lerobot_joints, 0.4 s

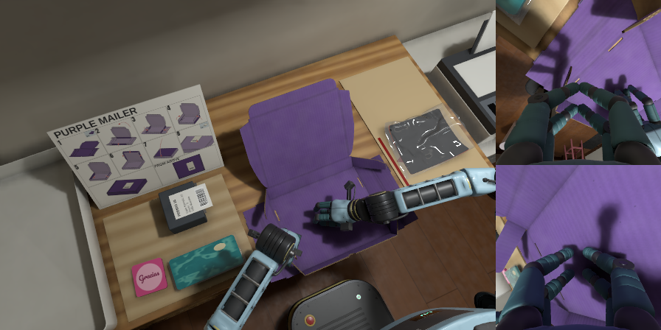R joints 102 31 -106 114 -101 48 30, 453 36 24, 28 46 -84, -44 -72 -54, 12, tips 18 -14 131, 19 14 131, -19 14 131, -19 -14 131. L joints 106 64 -94 120 -71 84 10, 400 181 94, 0 -25 -97, 68 -71 18, 0, tips 19 8 130, 19 -6 130, -19 -7 130, -19 6 130. Torso joints 545. Base. Camera 320 331 1030, 35 -14 -93, -39 -92 0
{"right_j1.pos": 101.6, "right_j2.pos": 31.0, "right_j3.pos": -106.0, "right_j4.pos": 113.7, "right_j5.pos": -100.9, "right_j6.pos": 47.7, "right_j7.pos": 29.7, "right_grip.pos": 10, "right_thumb_x.pos": 18.4, "right_thumb_y.pos": -13.8, "right_thumb_z.pos": 130.7, "right_index_x.pos": 18.6, "right_index_y.pos": 14.0, "right_index_z.pos": 131.4, "right_middle_x.pos": -18.6, "right_middle_y.pos": 13.8, "right_middle_z.pos": 131.2, "right_ring_x.pos": -18.6, "right_ring_y.pos": -13.9, "right_ring_z.pos": 130.5, "left_j1.pos": 105.9, "left_j2.pos": 64.1, "left_j3.pos": -93.6, "left_j4.pos": 120.1, "left_j5.pos": -70.7, "left_j6.pos": 83.9, "left_j7.pos": 9.6, "left_grip.pos": 0, "left_thumb_x.pos": 18.9, "left_thumb_y.pos": 7.7, "left_thumb_z.pos": 130.3, "left_index_x.pos": 18.6, "left_index_y.pos": -5.9, "left_index_z.pos": 129.5, "left_middle_x.pos": -18.6, "left_middle_y.pos": -7.2, "left_middle_z.pos": 130.4, "left_ring_x.pos": -18.6, "left_ring_y.pos": 5.9, "left_ring_z.pos": 130.2, "t1.pos": 544.9, "forward.pos": 0.0, "left.pos": 0.0, "turn_left.pos": 0.0}

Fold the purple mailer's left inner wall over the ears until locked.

{"right_j1.pos": 100.4, "right_j2.pos": 30.5, "right_j3.pos": -107.0, "right_j4.pos": 113.0, "right_j5.pos": -101.8, "right_j6.pos": 47.0, "right_j7.pos": 29.7, "right_grip.pos": 34, "right_thumb_x.pos": 18.4, "right_thumb_y.pos": -14.4, "right_thumb_z.pos": 130.4, "right_index_x.pos": 18.6, "right_index_y.pos": 40.7, "right_index_z.pos": 136.1, "right_middle_x.pos": -18.6, "right_middle_y.pos": 43.8, "right_middle_z.pos": 134.2, "right_ring_x.pos": -18.6, "right_ring_y.pos": -14.2, "right_ring_z.pos": 130.6, "left_j1.pos": 104.5, "left_j2.pos": 70.1, "left_j3.pos": -92.8, "left_j4.pos": 123.1, "left_j5.pos": -70.3, "left_j6.pos": 81.4, "left_j7.pos": 0.6, "left_grip.pos": 0, "left_thumb_x.pos": 18.9, "left_thumb_y.pos": 7.6, "left_thumb_z.pos": 129.7, "left_index_x.pos": 18.6, "left_index_y.pos": -6.9, "left_index_z.pos": 129.5, "left_middle_x.pos": -18.6, "left_middle_y.pos": -7.2, "left_middle_z.pos": 129.4, "left_ring_x.pos": -18.6, "left_ring_y.pos": 6.5, "left_ring_z.pos": 129.9, "t1.pos": 543.8, "forward.pos": 0.0, "left.pos": 0.0, "turn_left.pos": 0.0}
